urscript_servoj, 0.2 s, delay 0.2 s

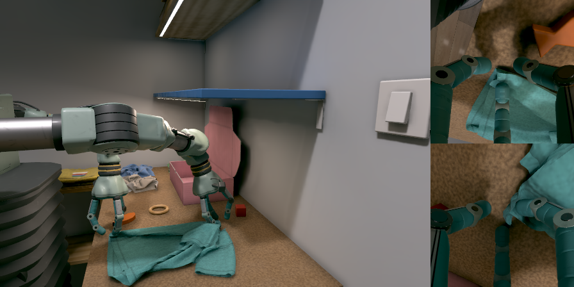R joints 94 -4 -115 52 -112 77 49, 672 11 23, 32 -7 -94, -92 19 -33, 31, tips 0 -23 147, 22 13 147, -19 11 147. L joints 76 22 -84 124 -137 106 129, 363 8 22, 0 -17 -98, 47 87 -15, 29, tips 0 23 147, 19 -11 147, -19 -11 147. Torso joints 265. Base. Camera 485 -735 385, 22 96 -17, 97 -23 1
servoj([1.6359, -0.0614, -2.0041, 0.9093, -1.9561, 1.3493, 0.8533]) # right
rq_move(199) # right
set_thumb([0.000, -0.023, 0.147]) # right
set_index([0.022, 0.013, 0.147]) # right
set_middle([-0.019, 0.011, 0.147]) # right
servoj([1.3199, 0.3820, -1.4726, 2.1606, -2.3851, 1.8563, 2.2471]) # left
rq_move(203) # left
set_thumb([0.000, 0.023, 0.147]) # left
set_index([0.019, -0.011, 0.147]) # left
set_middle([-0.019, -0.011, 0.147]) # left
set_torso([0.265])
set_base([0.000, 0.000, 0.0000])

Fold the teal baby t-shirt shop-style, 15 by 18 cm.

servoj([1.6958, 0.0850, -1.9653, 1.1528, -2.0069, 1.2704, 1.0020]) # right
rq_move(168) # right
set_thumb([0.000, -0.030, 0.147]) # right
set_index([0.033, 0.020, 0.148]) # right
set_middle([-0.025, 0.015, 0.147]) # right
servoj([1.4234, 0.3175, -1.4618, 2.1279, -2.3212, 1.9506, 2.2424]) # left
rq_move(178) # left
set_thumb([0.000, 0.030, 0.147]) # left
set_index([0.025, -0.014, 0.147]) # left
set_middle([-0.026, -0.015, 0.147]) # left
set_base([0.000, 0.000, 0.0001])
